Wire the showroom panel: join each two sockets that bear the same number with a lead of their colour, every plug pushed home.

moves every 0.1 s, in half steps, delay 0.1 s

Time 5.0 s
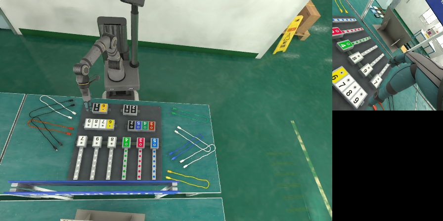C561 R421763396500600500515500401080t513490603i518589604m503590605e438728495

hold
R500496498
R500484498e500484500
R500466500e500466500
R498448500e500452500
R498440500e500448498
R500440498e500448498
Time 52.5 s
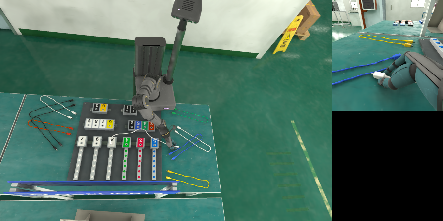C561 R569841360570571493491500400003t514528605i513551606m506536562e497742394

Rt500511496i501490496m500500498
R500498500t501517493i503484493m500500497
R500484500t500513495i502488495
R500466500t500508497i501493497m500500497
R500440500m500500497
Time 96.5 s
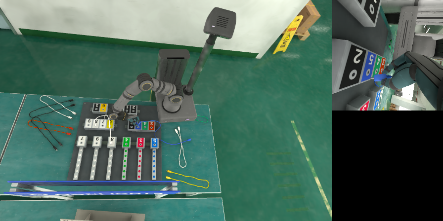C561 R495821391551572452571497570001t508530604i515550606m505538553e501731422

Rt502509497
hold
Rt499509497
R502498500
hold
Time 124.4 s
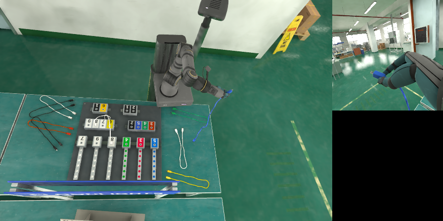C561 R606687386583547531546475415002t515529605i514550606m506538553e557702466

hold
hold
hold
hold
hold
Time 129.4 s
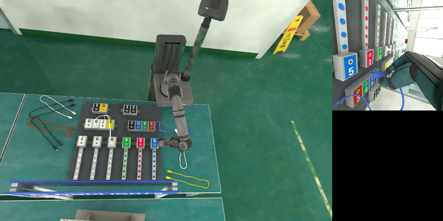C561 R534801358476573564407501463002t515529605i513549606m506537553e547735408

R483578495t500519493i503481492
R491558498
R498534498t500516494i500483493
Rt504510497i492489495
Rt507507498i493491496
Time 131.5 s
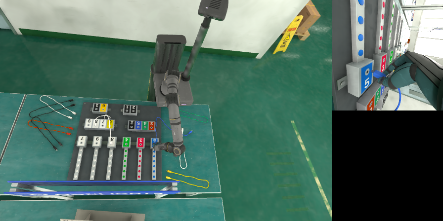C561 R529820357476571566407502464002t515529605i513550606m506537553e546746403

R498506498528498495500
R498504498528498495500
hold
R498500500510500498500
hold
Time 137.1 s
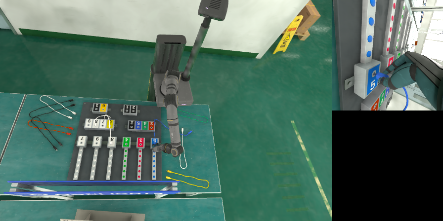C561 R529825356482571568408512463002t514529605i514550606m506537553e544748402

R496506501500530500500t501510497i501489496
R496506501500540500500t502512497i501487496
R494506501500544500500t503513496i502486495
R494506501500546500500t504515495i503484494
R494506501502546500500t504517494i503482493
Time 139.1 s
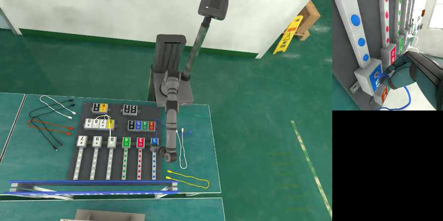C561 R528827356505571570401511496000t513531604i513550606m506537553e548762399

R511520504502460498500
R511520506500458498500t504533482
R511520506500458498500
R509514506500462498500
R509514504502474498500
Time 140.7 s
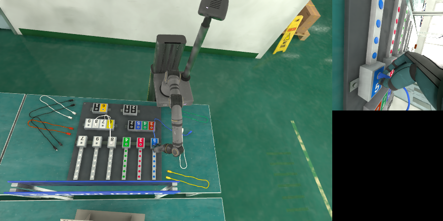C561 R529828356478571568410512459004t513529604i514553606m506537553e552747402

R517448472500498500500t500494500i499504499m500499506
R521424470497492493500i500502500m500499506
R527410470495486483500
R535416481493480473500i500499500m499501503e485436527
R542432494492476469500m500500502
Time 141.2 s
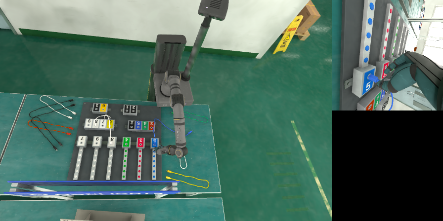C561 R534816349479572566412515455011t513522604i513557605m506536559e553744403

R546452507492474467500m500500502
R548466517491472465500m500500502
R547482524491472463500
R546492528491472463500
R546498528493474465500
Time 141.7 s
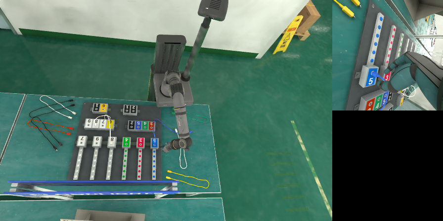C561 R543806350485580558427530439011t513522604i513556605m505536562e549728412

R546498530493474465500
R546498528491474465500
R544498528491472463500
R544498528491472463500
R544498528491472463500
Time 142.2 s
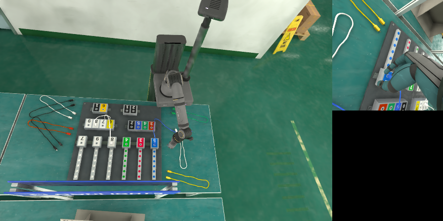C561 R555805357497587550455543422011t513522604i513556605m505536562e544718422

R544500528491474465500
R544500528491474465500
R544500528493474465500
R544498528493472463500e464492523
R544500528491472463500e459496518
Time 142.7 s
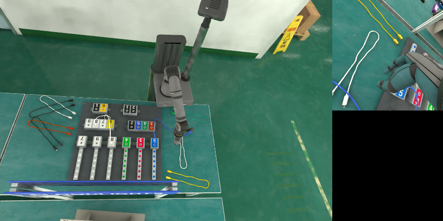C561 R566805363511589545484546413011t513522604i513556605m505536562e540713430

R544500526491474463500
R544500526491474463500
R544500528493472463500
R544500528491472465500
R546500526491472465500
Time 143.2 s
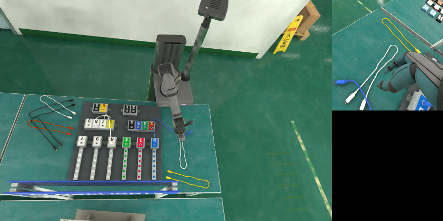C561 R576806369526586543516540410011t513522604i513556605m505536562e530713433

R546500526491474463500
R546502526493474463500
R544500526491474463500
R544504526491472465500
R544510526491472463500
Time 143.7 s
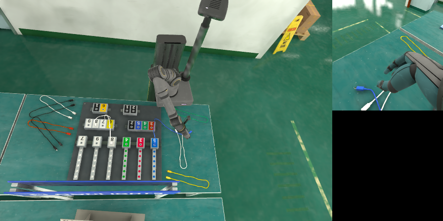C561 R587806375540580544544526414011t513522604i513556605m505536562e516722431

R543522524493472463500
R539540521493472463500
R530558517492474467500
R518574511493482475500
R509582504495490487500
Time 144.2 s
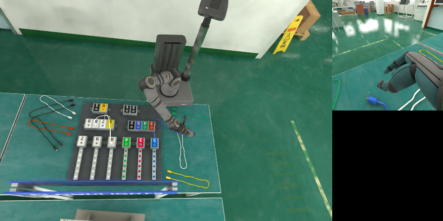C561 R596811380551571549565506425011t513522604i513556605m505536562e504743425

R502574502499496494500
R500558500
R498534500
hold
R500504500
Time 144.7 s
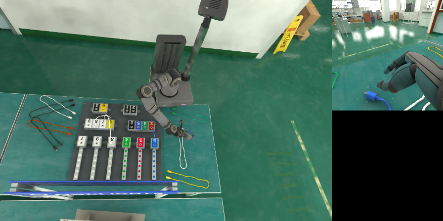C561 R597826381553568551569500428011t513522604i513556605m505536562e502758421

hold
R500500500
R500500502
R500508510
R502520520
R502538530
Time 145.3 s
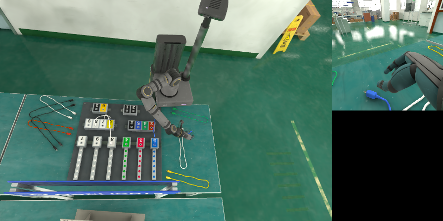C561 R597827382553568551569500428011t513522604i513556605m505536562e502758421

R502552534
R502558530
R502554522
R500544512
R499532506
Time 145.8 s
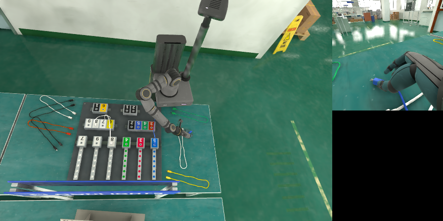C561 R598836388553568551569500428011t513522604i513556605m505536562e501765421

R500518502
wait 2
Rt499500500
hold
Rt499503500i500498500
Rt499505500i500496500
R500500498500498500500
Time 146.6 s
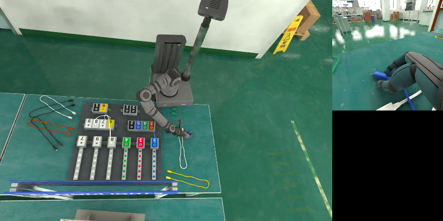C561 R598841389553568551569500428011t514522604i513556605m505536562e501767421

Rt499505500i500495500
Rt499505500i500495500
Rt499505500i500495500
Rt499503499i500497499
Rt500509497i502491497m500500498
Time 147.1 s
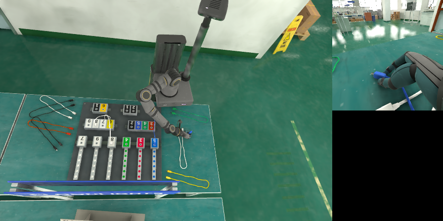C561 R598841389553568551570500428003t514528605i513551606m505536562e501768421

R500498500t501516494i503485494m500500497
R500486500i502487495
R500466500t500509497i501492497m500500497
R500440500t500507498i500494498
R500420500i501494498m500500497
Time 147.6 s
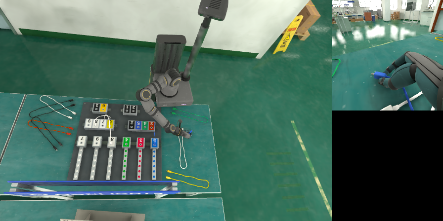C561 R598838389552568551570500428002t513529604i513550605m505537559e501766421

R498402500509504504500t501507498
R496394499516510509500t501509497i501492497m500500497
R487398498525516514500t502511496i502490496e515394528
R477410498532520516500t502512496i502488496m500500498e519398535
R463424499534522518500t502514495i502487496m500500498
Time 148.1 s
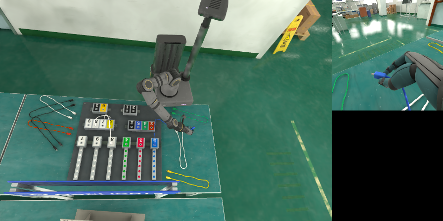C561 R596817389552566554564511424002t513529604i513550605m505537555e502747425

R453434501536524518500t502516494i502486495m500501498
R447444500534524518500i502485494
R445452498534526518500i503485494
R445462498534526518500t502514495i502487495
R445470498534528516500t502512496i502489496
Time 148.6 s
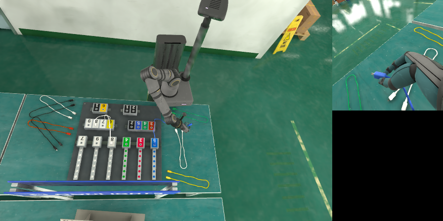C561 R587804389553559560548537421002t513529604i513550605m506538553e507728435

R445480500534528516500t502507498i501494498
R443488501532528516500
R443496501532528516500
R443498499532530516500t501507498
R445500500530530517500
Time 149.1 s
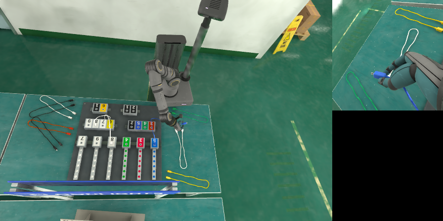C561 R574799389561550561522563426002t514529604i514550605m505538553e513719442

R445500500530532519500
R443502501528532519500
R443500501528532519500
R443500501528532519500
R445500502528532519500e513490506
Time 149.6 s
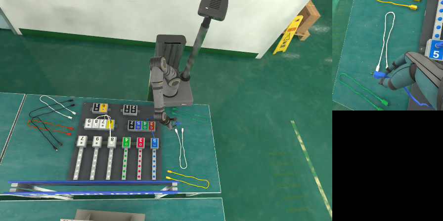C561 R563799389568546557498579438002t514529604i514550605m505538553e518714444

R445500502526532519500
R445500502524532520500
R443500501524532520500
R445500502525532522500
R445498502526532521500
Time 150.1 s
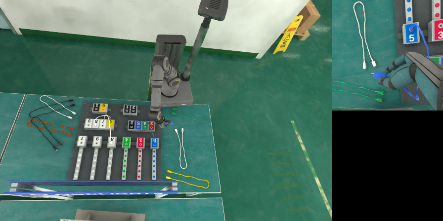C561 R549799390575546547470587461002t514529604i514550605m505538553e522712445

R445498502525532524500
R445498500525530524500
R445498500525530524500
R447498502525530524500
R447498502525530524500
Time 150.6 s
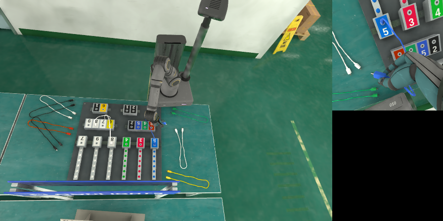C561 R537799390577552538449585488002t514529604i514550605m505538553e524711444

R447498502523530526500
R445500500525528526500
R445500500526528528500
R447498500526528528500
R447498500526526528500
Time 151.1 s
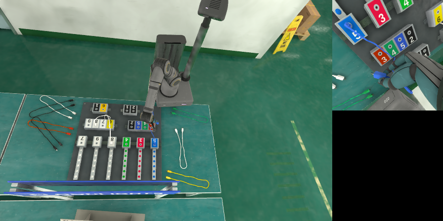C561 R526799390574559532435575514002t514529604i514550605m505538553e524713440

R447498502527526525500
R447500500527526525500e483522473
R447498500528526527500e482524471
R449498500530524527500
R447498500530524527500
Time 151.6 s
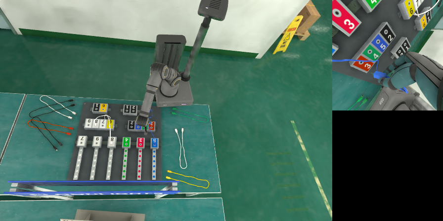C561 R513799390567568530427552544002t514529604i514550605m505538553e521717435

R449500500530522527500
R447502500532522527500
R449512500532522527500
R451524499533522524500
R457542498533522524500
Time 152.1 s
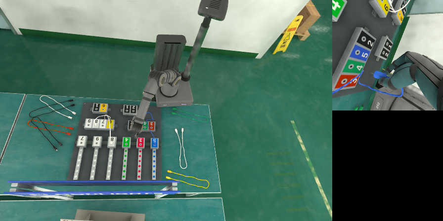C561 R501800390558573536429524566002t514529604i514550605m505538553e518725426

R467560498533520522500
R479576498523514516500
R492584500514508510500t502509497i501492497
R498574500t502511497i501490497
R500558500t502512496i501489496e490536490
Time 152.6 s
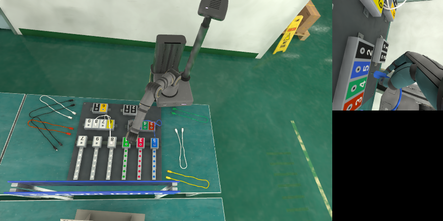C561 R495815390554572543436502577002t514529604i514550605m505538553e516741416

R502534500t502514495i502487495
Rt501508497i501492497
Rt501506498i501494498
hold
Rt500507498
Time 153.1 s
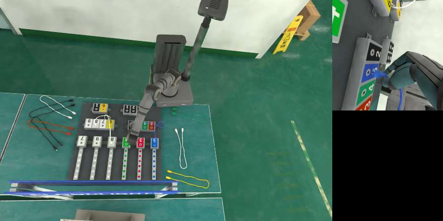C561 R496821390554573543436502577002t515529604i513550605m506538553e514745414

R500500500
R498504502495500493500
R499510504489500486500
R501510504489500486500
R502508502
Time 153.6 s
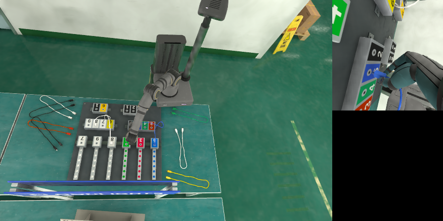C561 R495822391557571540436508576002t515529604i513550605m506538553e513745415

R502506500
R500506500
R500506500
R500506500500502500500
R500506500500516500500
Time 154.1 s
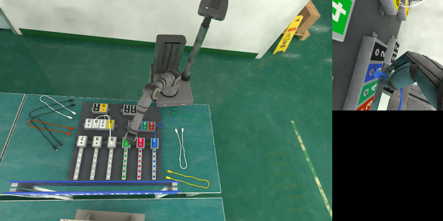C561 R496824391559571539436511576002t514529604i513550605m506538553e513745416

R500506500500530500500t501508498i501493498
R498506502502542500500t501510497i501491497
R499506504502546500500t502512496i502490496
R499504504500546500500t502513496i502488496
R500504502500546500500t503515494i502486495
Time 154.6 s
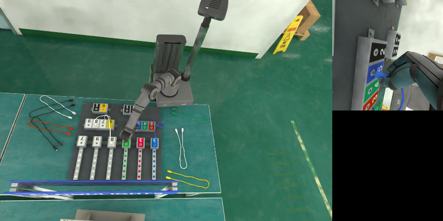C561 R496824391567571524457510590002t513529604i513550605m506538553e510748417

R500504502500546500500t504516494i503485495
R500504502500544500500i503485494
R500504502500532500500i503484494e481500520
hold
hold
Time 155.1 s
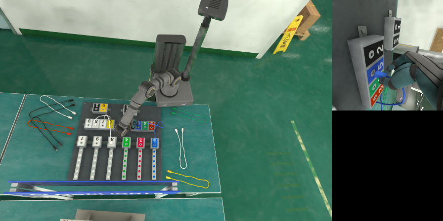C561 R496824391570571504484510598001t514530604i514550605m505538553e506748421

hold
hold
R503506495500486500500t504523489i504476488
R504510491500472500500t505529484i505471483
R504512489500462500500t505530484i506470483
R506514489500460500500
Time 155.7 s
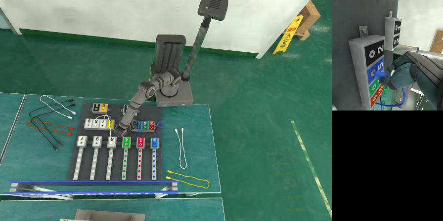C561 R496825391570571507480510597000t514531604i513550605m506538553e506748420

R506514489500460500500
R506516491500460500500
R508518490500460500500
R508518490498460498500t503530484
R508516490498460498500
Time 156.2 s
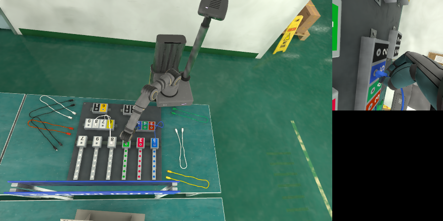C561 R496826390565571528452510587000t514531604i513550605m506538553e510750416

R509514492498462498500
R509514492500472500500
hold
hold
hold
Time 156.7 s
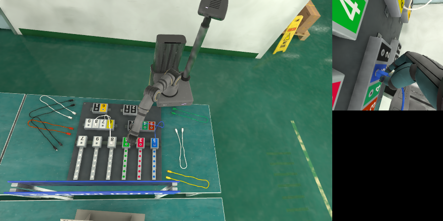C561 R496826390557571542433510574000t514533603i513552605m506538553e514748413

R502506498t502521490i505474488
R500500500t501508497i502490497
R498500498t500499500i500501500
R495500497t500499500i500501500
R490498488t500498500i500501500
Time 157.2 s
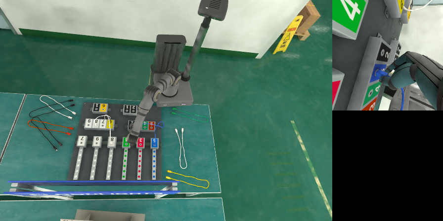C561 R496826390557571542433510573001t514532603i513554606m506538553e514747414

R482492481t500498500i500501500
R479470474t500496500i500503500
R478446472498498498500t500497500i500502499e498506498
R478424470493490497500t499495500i500500499m500499504
R480414469489480494500t499495501i500499500m500498506
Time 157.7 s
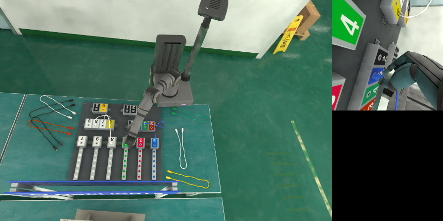C561 R493822385557571542432511573007t514528603i512558606m505538553e514750413

R493422473484470489500m500499506
R508438480481464487500t500497501m500500504
R522460490479462486500m500501504
R530476496477462484500t500499500m500500502
R535488500476464482500m500500502
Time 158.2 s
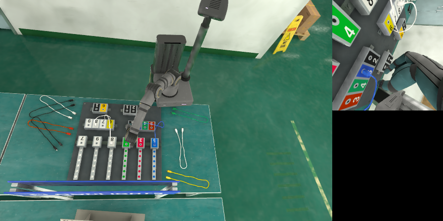C561 R492807380553572545420524555011t513523604i512557606m506536560e516740416

R537496501474464481500
R537498503474466481500
R537500503474468479500e500454543
R537500503475468478500e498462543
R537500503475468476500
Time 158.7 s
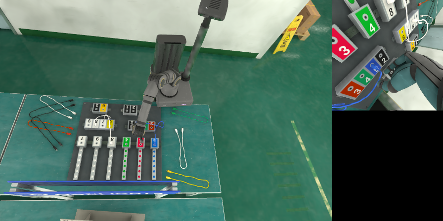C561 R500806381551573545414544525011t513523604i512557606m506536562e518727424

R537498503475470474500
R537498503475472474500
R537500501474472472500
R535500501476472472500
R535500501476472470500
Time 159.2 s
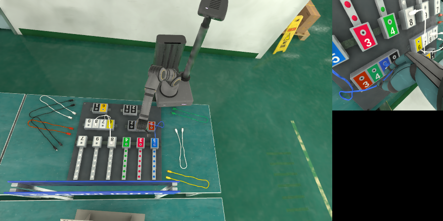C561 R507806381554572544420560498011t513522604i512557606m506536562e518720433

R535500503478472470500
R535500503478474468500
R535502501480474467500
R535502501481474465500
R537502501481474465500
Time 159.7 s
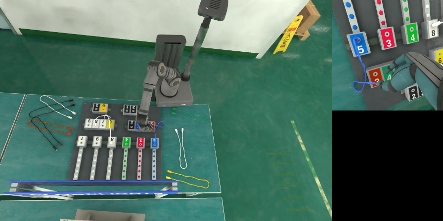C561 R516806382561566544442575469011t513522604i512557606m506536562e516718440

R537500501483474465500e465518517
R537502501483474465500
R535502501485474464500
R535502501485474464500
R536502499487474464500
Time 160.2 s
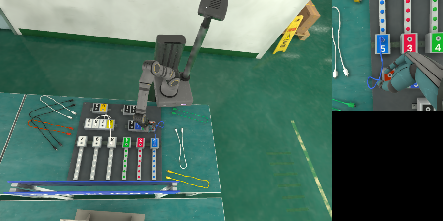C561 R524806383567556549469581451011t513522604i512557606m506536562e509722443

R536502499489474463500
R538502499489472463500
R536502499489472463500
R539502501491470465500
R539502501491470465500
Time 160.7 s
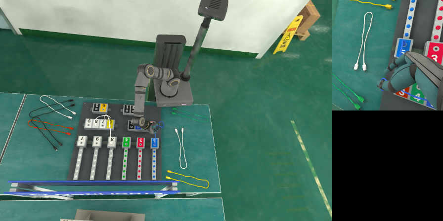C561 R532806383570542558503580440011t513522604i512557606m506536562e501730442

R539504501494468467500
R538502499494468467500
R540502498494466469500e488558468
R541502500492466469500
R541502500492466469500
